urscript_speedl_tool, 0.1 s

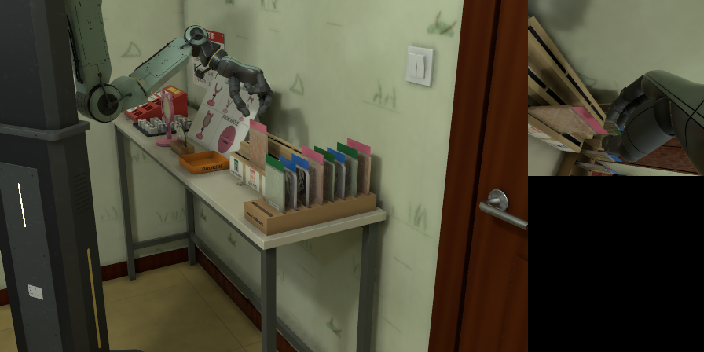R -32 389 1663, 24 79 -57, 95 -6 32, 26, tips 20 33 149, 31 78 150, 8 79 150, -13 48 79. Base. Camera 1472, 0 34 94, 100 1 0

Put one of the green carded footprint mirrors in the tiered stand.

speedl(in_tool([-0.129, -0.005, 0.139, 0.95, 0.49, 0.63]), a=5)
rq_move(197)
set_thumb([0.000, 0.000, 0.000])
set_index([0.000, 0.000, 0.000])
set_middle([0.000, 0.000, 0.000])
set_ring([0.000, 0.016, 0.013])
set_base([0.000, 0.000, 0.00])
